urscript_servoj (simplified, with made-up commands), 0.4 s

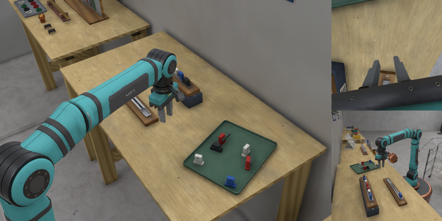R joints -7 3 95 1 82 -88, 687 81 976, 0 1 -100, -100 -9 0, 32. Base. Camera -1 -618 1827, 54 54 -64, 66 -75 -8
servoj([-0.1256, 0.0562, 1.6494, 0.0096, 1.4301, -1.5404])
rq_move(181)
set_base([0.000, 0.000, 0.0000])

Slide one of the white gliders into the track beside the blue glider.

servoj([0.0464, 0.0040, 1.7079, -0.0042, 1.4266, -1.8313])
set_base([0.000, 0.000, 0.0001])
